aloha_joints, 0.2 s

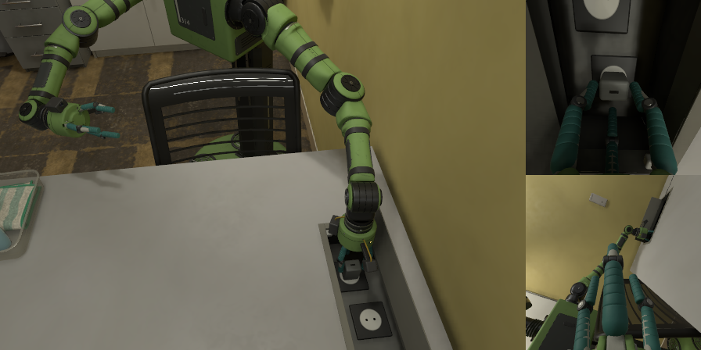R joints 87 1 -129 35 -137 -85 -78, 538 118 974, -32 94 15, 72 34 -61, 60. L joints 6 69 -2 50 70 -72 -141, 336 704 693, 10 10 -99, 96 -26 7, 54. Torso joints 620. Camera 812 835 1578, -48 -42 -77, -63 77 -3
[0.107, 1.209, -0.027, 0.877, 1.216, -1.261, -2.466, 0.53, 1.510, 0.018, -2.252, 0.608, -2.387, -1.488, -1.354, 0.59, 0.620]

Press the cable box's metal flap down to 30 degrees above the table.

[0.050, 1.253, 0.015, 0.934, 1.248, -1.291, -2.435, 0.53, 1.511, 0.020, -2.252, 0.614, -2.387, -1.486, -1.356, 0.59, 0.620]
